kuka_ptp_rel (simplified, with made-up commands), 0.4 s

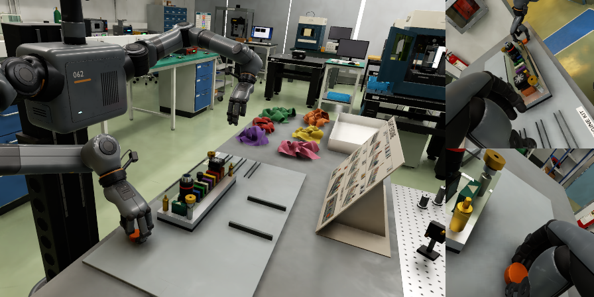R joints 27 78 -63 140 16 -74 94, 449 -209 25, 0 0 -100, 97 -23 0, 26, tips 16 25 123, 25 67 125, 6 68 124, -13 40 59. L joints 79 106 -78 115 139 -64 -64, 466 319 189, 0 0 -100, -18 98 0, 38, tips 17 -19 123, 26 -74 124, 6 -74 125, -13 -40 67. Torso joints 655. Base. Camera 888 -692 545, -38 83 -40, 89 44 7

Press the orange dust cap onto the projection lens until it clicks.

R: PTP_REL {A1 5.03, A2 -2.14, A3 3.05, A4 2.66, A5 6.89, A6 -6.65, A7 -1.56}
R: GRIP(10.9)
R: SET_thumb({thumb_x 0.6, thumb_y 2.1, thumb_z -2.0})
R: SET_index({index_x 0.0, index_y -1.2, index_z -1.1})
R: SET_middle({middle_x 0.0, middle_y -1.9, middle_z -1.2})
R: SET_ring({ring_x 0.0, ring_y 1.0, ring_z -1.0})
L: PTP_REL {A1 -0.03, A2 -0.08, A3 -0.02, A4 -0.13, A5 0.02, A6 -0.03, A7 -0.06}
